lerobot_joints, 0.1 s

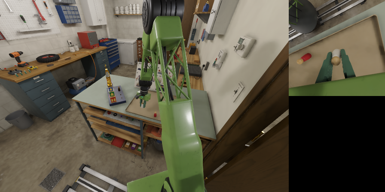R joints 0 32 123 13 33 -148, 666 25 57, -14 12 -98, 69 72 -1, 23. Torso joints 637. Base. Head -14 38. Camera 24 173 691, 77 -20 -61, -25 -97 0
{"j1.pos": 0.4, "j2.pos": 32.4, "j3.pos": 123.5, "j4.pos": 12.9, "j5.pos": 32.7, "j6.pos": -147.9, "grip.pos": 22, "t1.pos": 637.0, "forward.pos": 0.0, "left.pos": 0.0, "turn_left.pos": 0.0, "pan.pos": -14.3, "tilt.pos": 37.8}

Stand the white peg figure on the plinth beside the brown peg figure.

{"j1.pos": -1.2, "j2.pos": 33.8, "j3.pos": 117.6, "j4.pos": 13.8, "j5.pos": 35.9, "j6.pos": -142.2, "grip.pos": 0, "t1.pos": 637.0, "forward.pos": 0.0, "left.pos": 0.1, "turn_left.pos": 0.0, "pan.pos": -14.4, "tilt.pos": 37.8}
